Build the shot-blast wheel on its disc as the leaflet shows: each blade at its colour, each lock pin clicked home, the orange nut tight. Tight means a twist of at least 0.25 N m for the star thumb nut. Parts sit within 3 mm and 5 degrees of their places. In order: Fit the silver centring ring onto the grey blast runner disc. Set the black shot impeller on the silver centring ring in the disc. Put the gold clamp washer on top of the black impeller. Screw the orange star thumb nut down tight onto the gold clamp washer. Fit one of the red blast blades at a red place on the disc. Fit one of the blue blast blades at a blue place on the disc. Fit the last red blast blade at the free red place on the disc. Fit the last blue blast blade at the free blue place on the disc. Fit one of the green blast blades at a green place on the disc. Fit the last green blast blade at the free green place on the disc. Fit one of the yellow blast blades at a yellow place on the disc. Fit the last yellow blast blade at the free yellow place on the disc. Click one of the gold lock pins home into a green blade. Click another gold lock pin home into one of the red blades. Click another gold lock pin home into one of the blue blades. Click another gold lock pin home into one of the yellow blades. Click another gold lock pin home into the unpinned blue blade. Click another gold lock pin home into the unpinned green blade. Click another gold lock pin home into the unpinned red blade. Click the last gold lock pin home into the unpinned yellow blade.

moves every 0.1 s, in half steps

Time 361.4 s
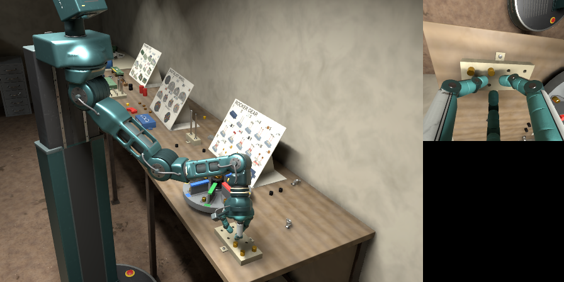C525 R526694495499598518492482598023t500480652i517510652m483510653e464647522

R501550502
R500542504
R500530504
hold
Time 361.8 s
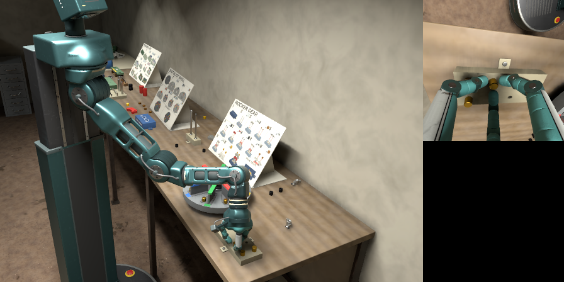C525 R526704495500598518492482598023t500480652i517510652m483510653e462648523

R501502502
Rt500499501
hold
Rt500504501i496498500m504497500
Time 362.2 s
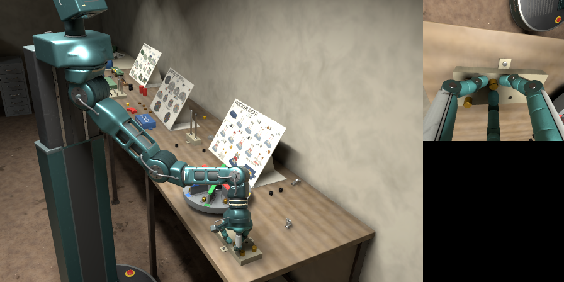C525 R526704496500598517492483598023t500480652i517510652m483510653e462648523

hold
Rt500505500i496498500m505497500
Rt500506500i496497500m505497500
Ri496497500m501500500
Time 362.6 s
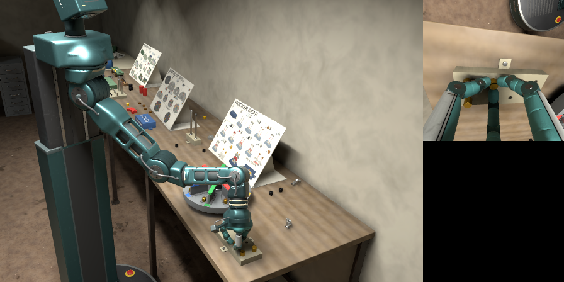C525 R526704496500598517492483598013t500486653i513508653m487508654e462648523

Rt500503498i496498498m505497497
Rt500507495i490494493m511493493
Rt500511493i486492490m516491490
R500494500t500509495i489494493m512493493
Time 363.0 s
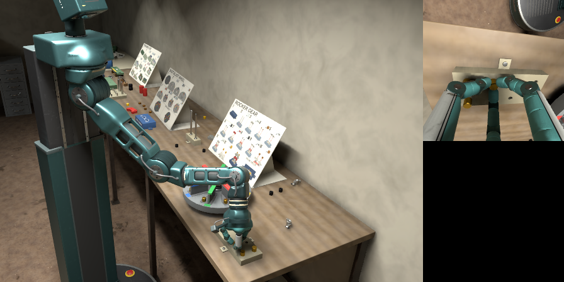C525 R526704496500598517492483598011t500487652i512507652m488507652e462648523

R500484500t500508496i490494494
R500472500500502500500
R500466500
R500452506502498499500
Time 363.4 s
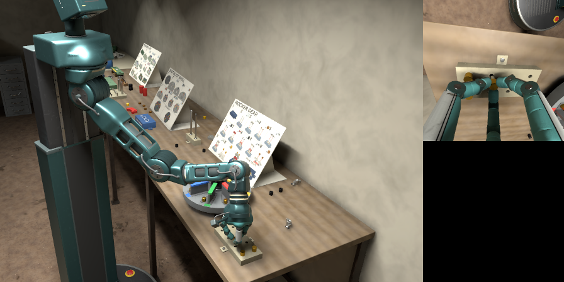C525 R526698496500598518493483598011t500487652i512507652m488507652e463648523

R502432516502494499500
R505424541501486502500
R509430576501472504500t500509496i489494494m513493493
R512444600502464506500t500510495i487493493m514492492
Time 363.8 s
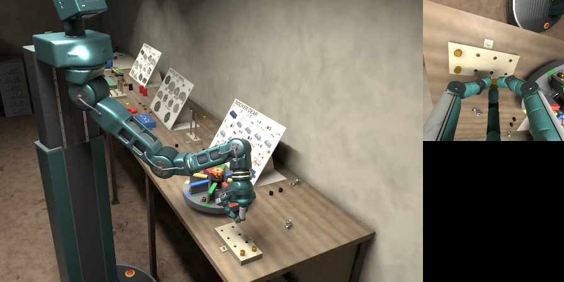C525 R527682508496598518478482596011t500487652i512507652m488507652e465646527

R512458613504460505500t500511494i486492492m516491491
R510468618504458505500t500512494i485492491m516491490
R508474619503458503500
R506476618503458503500
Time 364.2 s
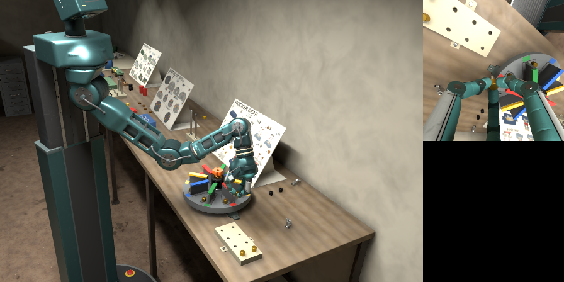C525 R529675534488598517450479584010t500487652i512507651m488507652e468645539

R504476618503458503500
R504476618503458501500
R503478621504458499500
R500480620504458499500
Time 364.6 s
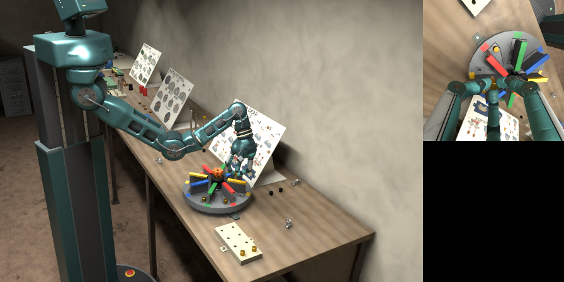C525 R529670561482597514426477563010t500487652i512507651m488507652e469643553

R497482618502458499500
R496486619504456499500
R494490620504456499500
R492506616503458497500
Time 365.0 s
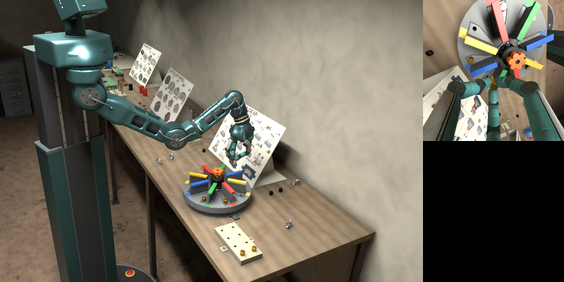C525 R527668587479597508409477535010t500487652i512507651m488507652e469639566

R491528608503462497500
R490554581504472499500
R493572537502488499500
R496576508
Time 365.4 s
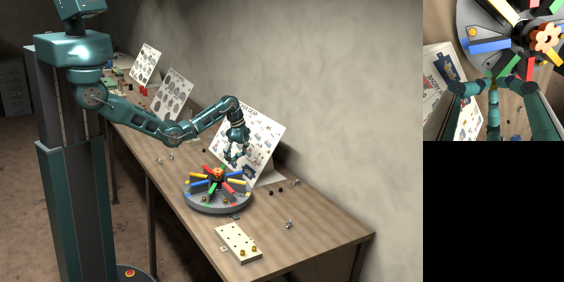C525 R525680601478597505404478518010t500487652i512507651m488507652e465640574

R499562498
R497540497
R499516498501500497500
hold
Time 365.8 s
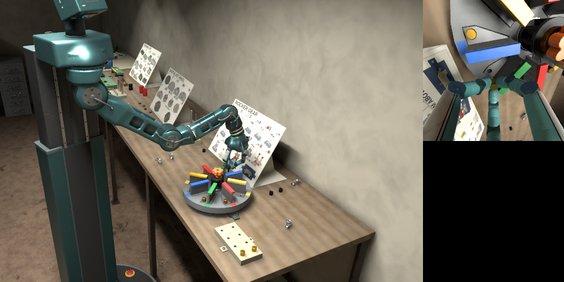C525 R525688601479598506404478518010t500487652i512507651m488507652e462644573

hold
R501516497t500514492i482490489m519489488
R504530499t500517491i478488486m523487485
R502530499t500518490m523487484
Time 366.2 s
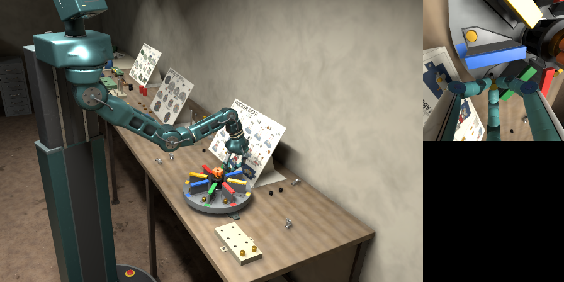C525 R525691601479598506404478518010t500487652i512507651m488507652e462645572

R500522500
R498520501
R498518501
R496518500
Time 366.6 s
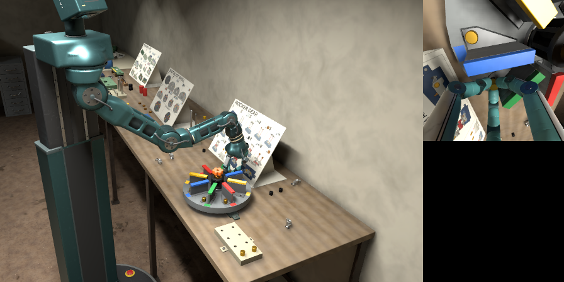C525 R525695601480598506404479519010t500488651i512507651m488507652e461645572

R496522500
R498524501
R496524500
R496522500
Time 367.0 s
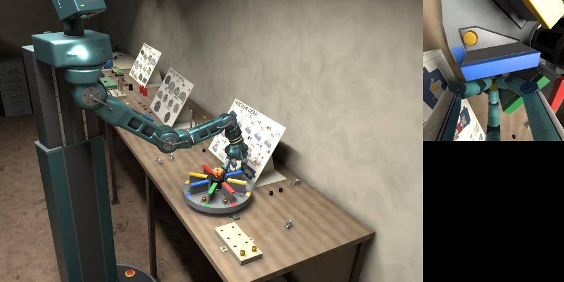C525 R525698601480598507404479518010t500488651i512507651m488507652e461646572

hold
hold
R497512499t500512494i483491490m518490489
R497508499t500504498i494497497m506496497
R497504499t500499500i501500500m499500500
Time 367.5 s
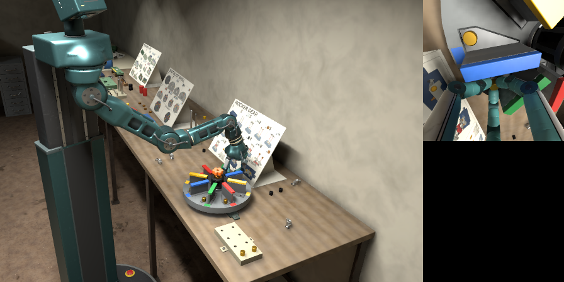C525 R525698601480598507404479519010t500488651i512507651m488507652e461646572

R497496499t500499500
R501480497499498503500t500498500i501501500m499501500
R506458498t500498500i502501500m499501500
R506438498t500498500i503502500m498501500
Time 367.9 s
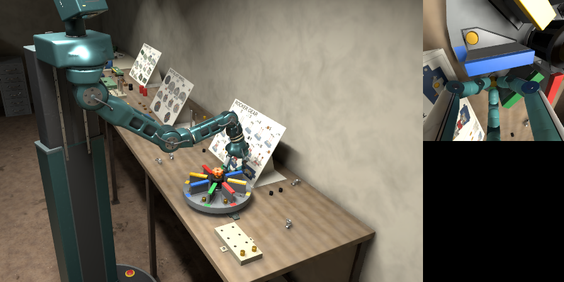C525 R526693600479598506404478518015t500485651i514508652m486508652e462645572

R501424497t500497500m497502500
R497406499t500497501i502501501
R494396496t500497501i502501501
R490394480499506498500
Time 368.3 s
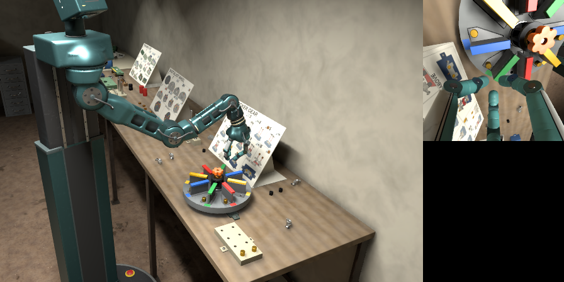C525 R525673600479598506404479518021t500481652i517510652m483510652e465640574

R486406458500514496500
R484448435500522494500t500499500
R484490423498528494500
R485514431499524496500
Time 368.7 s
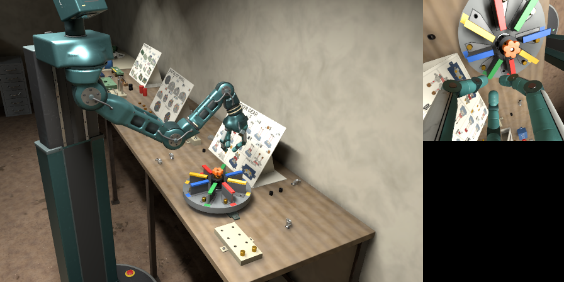C525 R522661587486599509407484533023t500480652i517510653m483510652e466642569

R490518450499518498500
R495512474
R498504494498502501500
hold
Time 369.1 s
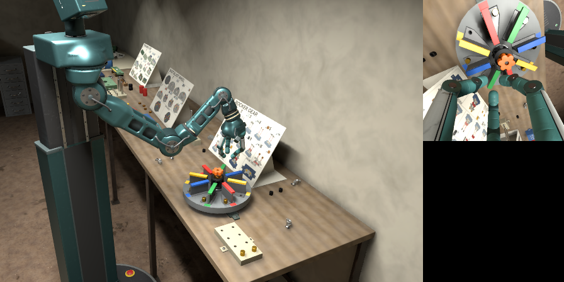C525 R521663581488599510410485540023t500480652i517510653m483510652e464645565

hold
hold
B507500495
B520500486
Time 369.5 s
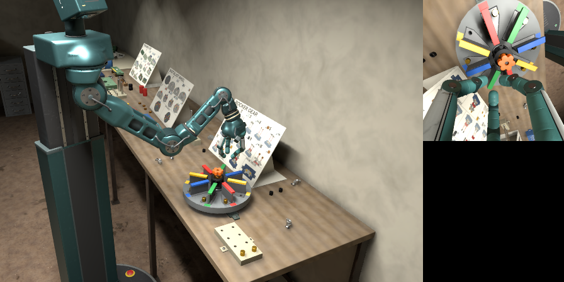C525 R522663580488599509410485540023t500480652i517510653m483510652e465645564

B534499476
R508504488 B546499468
B554498463
B559498459
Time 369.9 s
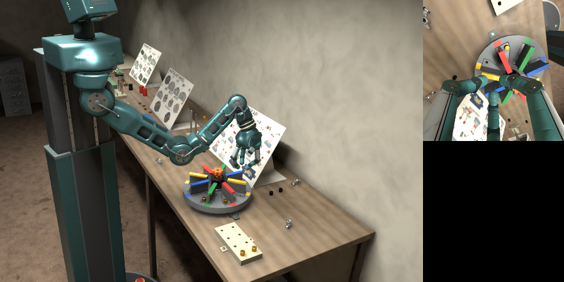C525 R537664554488599510414485548023t500480652i517510653m483510652e478645544

B560498459
B556498461
B550498465
B540499473
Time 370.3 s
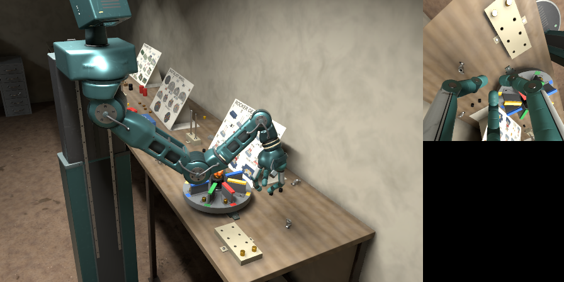C525 R552664517489599512420484558023t500480652i517510653m483510652e493645515

B528499482
R496498508 B513499491
hold
hold
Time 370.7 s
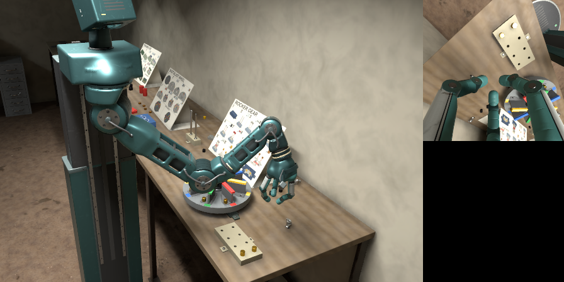C525 R556664506490599512422484561023t500480652i517510653m483510652e496645506

hold
hold
hold
hold
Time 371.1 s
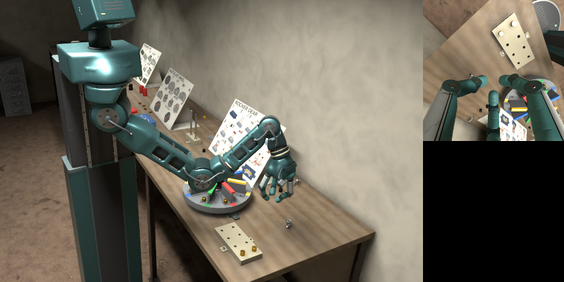C525 R555664507490599512422485561023t500480652i517510653m483510652e496645506

hold
R497498503
hold
B500500500
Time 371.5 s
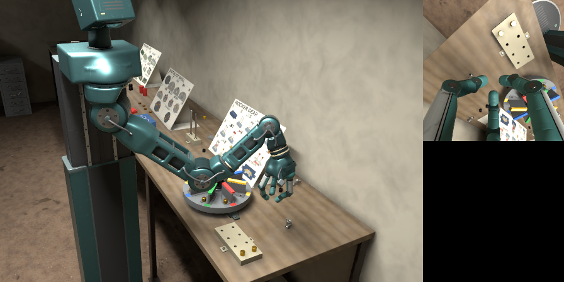C525 R555663507490599512422485561023t500480652i517510653m483510652e496645506

R496514489500504500500
R486532475500512500500
R473550461500520500500
R460564449501526502500
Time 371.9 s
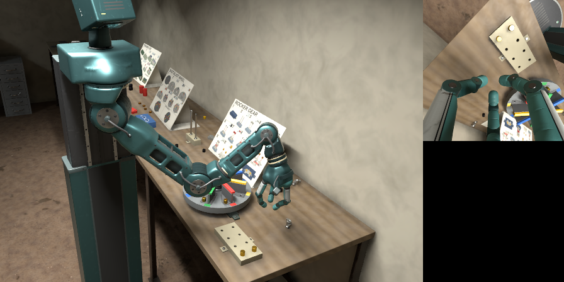C525 R552670502491599513428485567023t500480652i517510653m483510652e492650504

R453576443501530504500
R454584445501530504500
R466586459501522502500
R482582479500510500500
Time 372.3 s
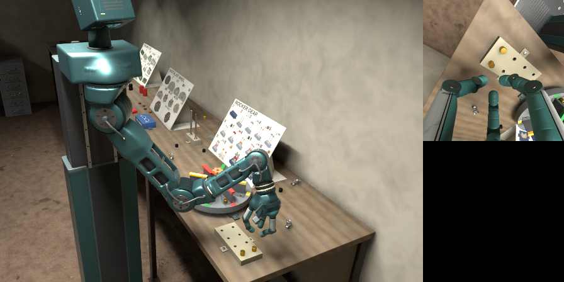C525 R543688491492598516443482581023t500480652i517510653m483510652e480660498

R493570494498504501500
R498556501
R500542504
R498536505
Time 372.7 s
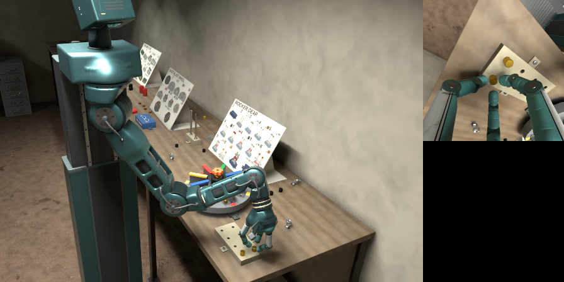C525 R542701490492598515445483582023t500480652i517510653m483510652e475664498

R497524503
hold
hold
Rt500503500i496498500m503498500
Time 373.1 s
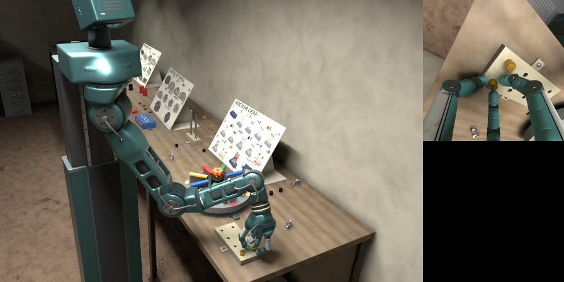C525 R542704491492599515445483582023t500480652i517510653m483510652e474665498

Rt500504500m504498500
Rt500504500i495497500m504498500
Rt500504501i495497500m504498500
Rt500504501i495497500m504497500
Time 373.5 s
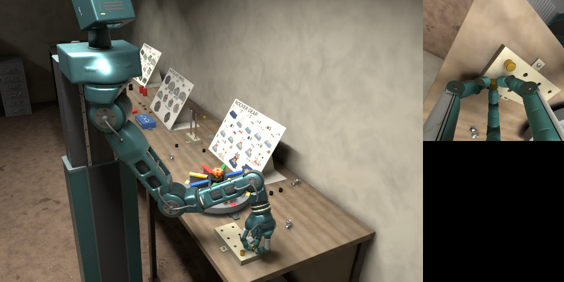C525 R542704491492599515445483582013t500485653i513507653m486508653e474665498

Rt500501499i497498498m503498498
Rt500505496i491495494m509495494
Rt500510494i485491490m515492491
R500498500t500512494i484491490m516491491
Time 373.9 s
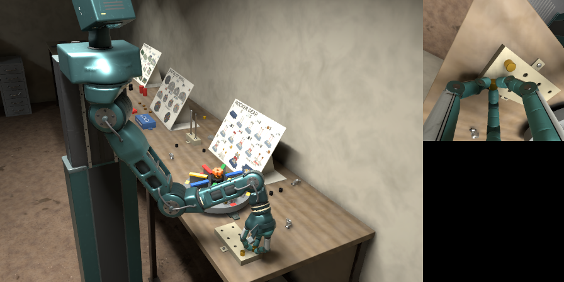C525 R542704491492598515445483582011t500486652i511507652m488507652e474665498

R500488500
R501476502
R499466503
R500456504502498499500
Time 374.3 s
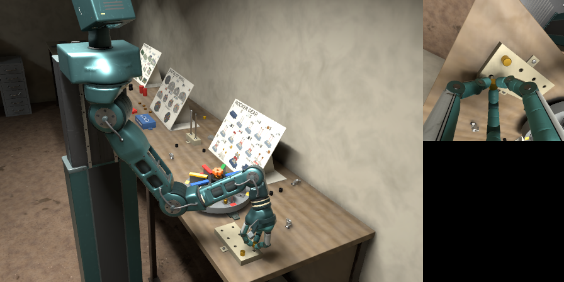C525 R542698491492598515445483582010t500486652i511507652m488507652e475664499

R499436515502492499500
R498422535500484500500
R494428570499470498500
R490444600499458496500
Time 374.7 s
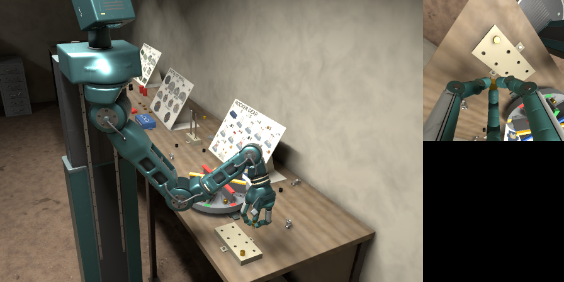C525 R541683502491599514431484571010t500486652i511507652m488507652e479661502

R487460614498452494500
R487470618499450496500
R483476620499452498500
R480476618499452498500
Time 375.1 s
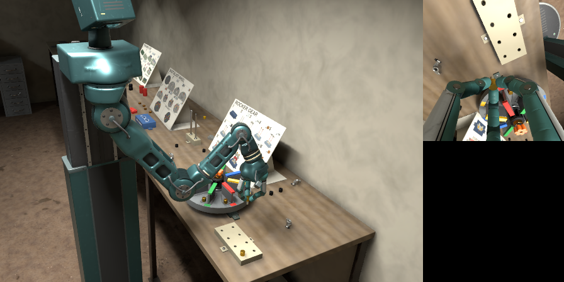C525 R537677528490599508410488541010t500486652i511507652m488507652e479660514

R478478617499452498500
R474478619499454498500
R471476618500456500500
R467476617501456502500
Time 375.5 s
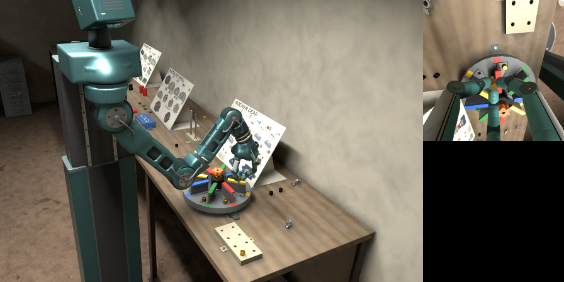C525 R530671554489599503401488507010t500486652i511507652m488507652e478657527

R464476614501456504500
R459476614501456504500
R452478612500458504500
R447484610498458507500
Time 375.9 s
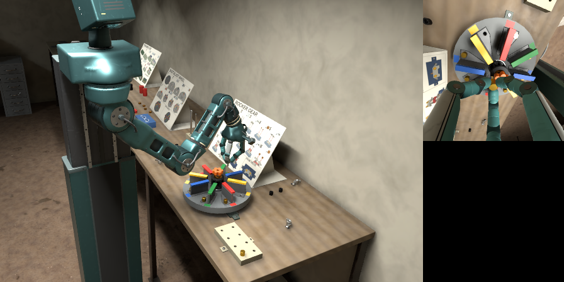C525 R520667579485599498405485474010t500486652i511507652m488507652e476651540

R444492606498460507500
R442506603498462507500
R441532595498464507500
R449554575500470506500
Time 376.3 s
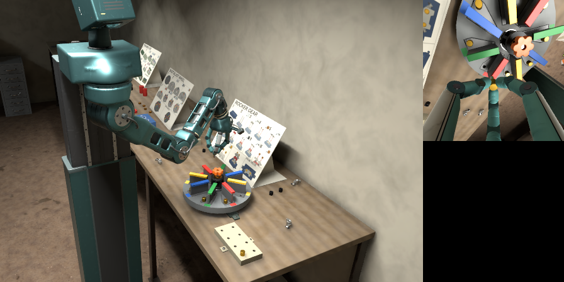C525 R507671600481598490417479449010t500486652i511507652m488507652e470646552

R468572540501484504500
R489580511
R499568496
R500548496502500499500
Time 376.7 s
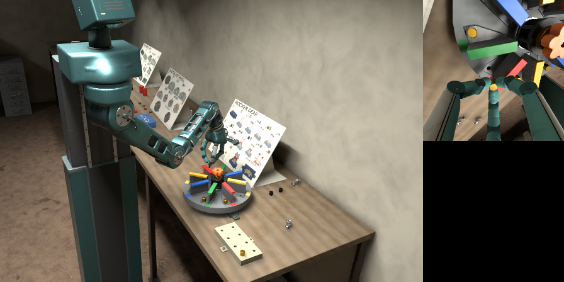C525 R504685603480597489419478445010t500486652i511507652m488507652e466651550

R499524498
hold
hold
hold
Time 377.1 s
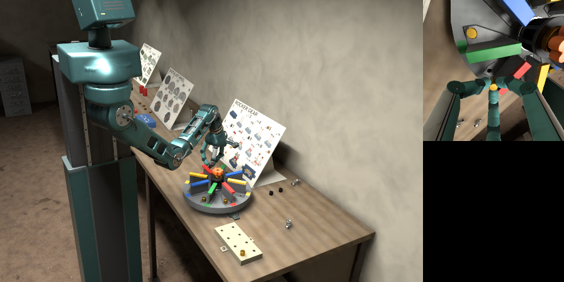C525 R504688603481598490419478445010t500486652i511507652m488507652e465652549

R504516499t500514492i483489488m517489489
R506530498t500517491i479487485m521487486
R504528499t500517490i478486484m521487485
R500522500i478486485m521487485
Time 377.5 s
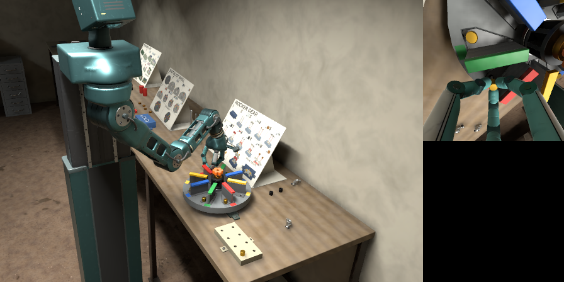C525 R504693603481598490419478445010t500487651i511506652m488507652e465653548

R498520501i478486485m521487485
R497518499
R497518497
R497522497
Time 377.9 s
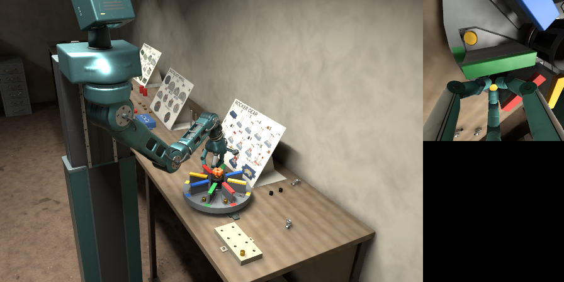C525 R504696603481598490419479445010t500487651i511506652m488507651e464654547

R497522499
R497524497
hold
hold
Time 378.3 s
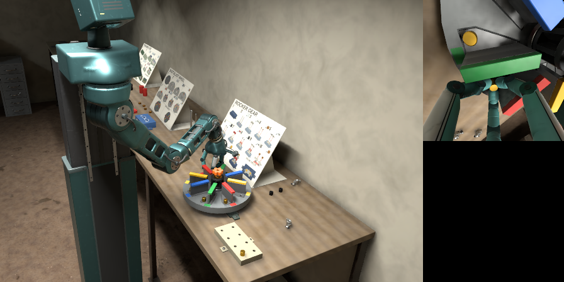C525 R504698603481598491419479445009t500487650i511506652m488507651e464654547

hold
R499512498t500508496i488493493m511493494
R499508498t500499500i499500500m501500500
R499504498i501500500m499500500
R499496498t500498500i501501500m499501500
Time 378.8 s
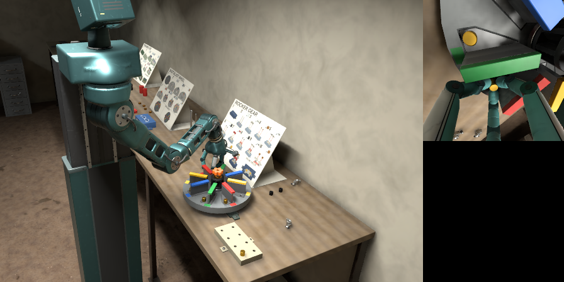C525 R504698603481598490419479445012t500486650i513507652m486508652e464654547

R504478500t500498500i501501499m499501499
R507454502498500501500t500498500i502501500
R504428500i502501500m499501500
R499410498t500498501i504502501m498501501
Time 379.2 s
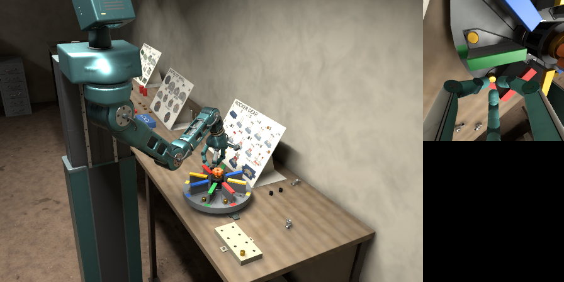C525 R505688603481598489419478445016t500484651i514508652m485508651e466651549

R500392496500502500500t500497501m498501501
R504384488501506497500t500497501m498501501
R521392464505514490500t500498501
R536412437509524484500
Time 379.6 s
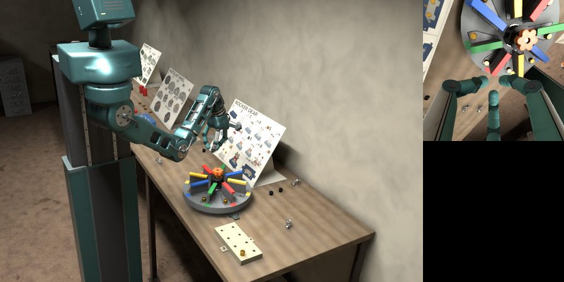C525 R507665600484599493416483449022t500481652i517510653m483510652e470645553

R547454410510536481500
R553494390508544482500
R549516381507546485500
R541524380503546486500
